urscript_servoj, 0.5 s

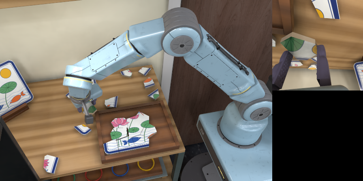R joints 7 39 -5 87 -24 53 47, 640 -144 920, 11 -21 -97, 90 43 1, 47. Torso joints 469. Base. Camera 568 486 1648, -14 -67 -73, -98 21 -1
servoj([0.1221, 0.6890, -0.0957, 1.5263, -0.4238, 0.9208, 0.8127])
rq_move(90)
set_torso([0.469])
set_base([0.000, 0.000, 0.0000])

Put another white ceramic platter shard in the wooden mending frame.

servoj([-0.1123, 0.4960, -0.3592, 1.9480, -0.3366, 0.9193, 1.6247])
rq_move(110)
set_base([0.000, 0.000, -0.0001])
